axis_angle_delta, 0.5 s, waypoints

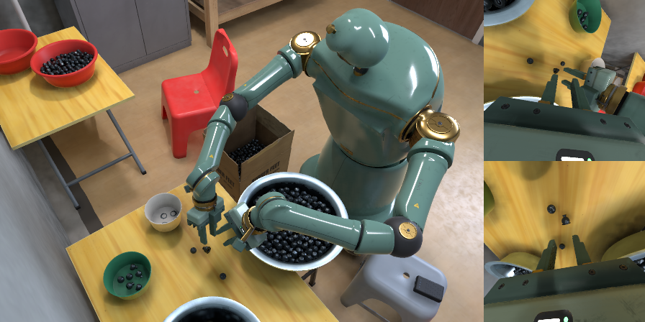R 764 -14 590, 16 27 -95, -95 -24 -22, 32. L 754 57 682, 39 -44 -81, 3 -87 49, 26. Camera 1017 454 1580, -40 -50 -77, -79 61 2

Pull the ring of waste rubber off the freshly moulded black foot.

right position: 0.3 0.1 -2.1; rotation: -0.28 -0.94 -0.19 0.2
left position: 0.9 -0.2 -0.5; rotation: 0.13 -0.57 -0.81 0.5
